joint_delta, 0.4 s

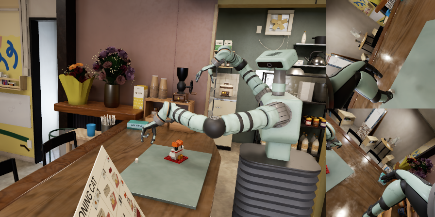R joints 131 65 -81 108 -114 105 -141, 420 -104 421, 0 0 -100, 100 0 0, 81, tips 13 -10 103, 18 89 104, 3 90 105. L joints 67 52 -53 79 72 -83 54, 636 278 115, 2 25 -97, -99 11 1, 27, tips 13 -12 104, 13 -66 105, 5 -37 62. Torso joints 315. Base. Camera 215 1400 526, 29 -94 -19, -95 -31 6

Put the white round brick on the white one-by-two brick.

R501501500501500501500500 L483461510343473623377501t500501500i500500500m500500499 B500500500
